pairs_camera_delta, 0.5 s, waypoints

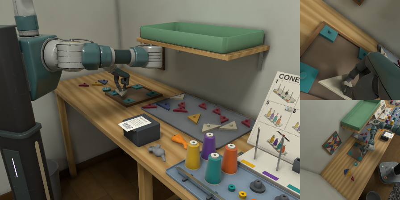R -156 -65 1445, 3 92 39, 87 -22 43, 2, tips 15 34 125, 16 56 126, 7 46 63, -10 43 56, -22 42 51. Base. Camera 558, -3 -92 -39

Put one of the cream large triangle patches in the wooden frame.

position x=+3 y=+19 z=+10 rotation rx=+0.2 ry=+3.6 rz=+1.6 grip=-1 thumb thumb_x=+1 thumb_y=+9 thumb_z=-3 index index_x=+1 index_y=-10 index_z=-3 middle middle_x=+0 middle_y=-1 middle_z=+0 ring ring_x=+0 ring_y=+0 ring_z=+0 little little_x=+0 little_y=+0 little_z=+0 | base forward=+0 left=+0 turn_left=+0.0
